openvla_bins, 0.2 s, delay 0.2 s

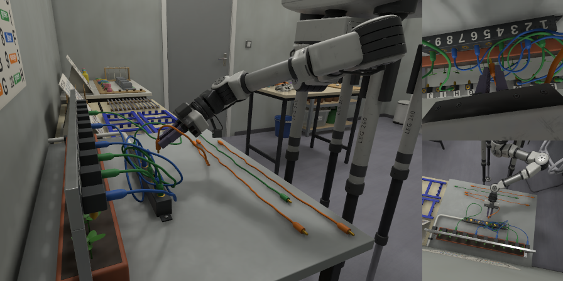R -130 3 726, -77 63 -11, 45 40 -80, 12. Base. Camera 370, 3 -94 -33

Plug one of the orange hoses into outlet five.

121 135 128 128 128 128 0 128 128 128
